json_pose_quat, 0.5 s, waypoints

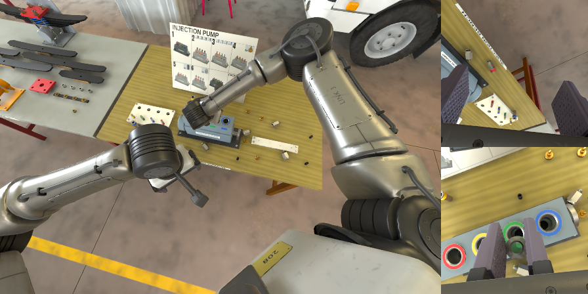R 540 -234 227, 34 -57 -75, -86 -50 0, 23. L 348 5 358, 0 0 -100, 0 100 0, 94. Base. Camera 207 -33 786, 31 -22 -93, -57 -82 0
{"right": {"position": [0.540, -0.234, 0.227], "rotation": [0.176, 0.810, -0.467, 0.309], "gripper": 0.023}, "left": {"position": [0.348, 0.005, 0.358], "rotation": [0.000, 0.001, -1.000, 0.000], "gripper": 0.094}, "base": [0.000, 0.000, 0.000]}

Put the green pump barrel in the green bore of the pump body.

{"right": {"position": [0.550, -0.240, 0.224], "rotation": [0.175, 0.810, -0.467, 0.310], "gripper": 0.000}, "base": [0.000, 0.000, -0.001]}
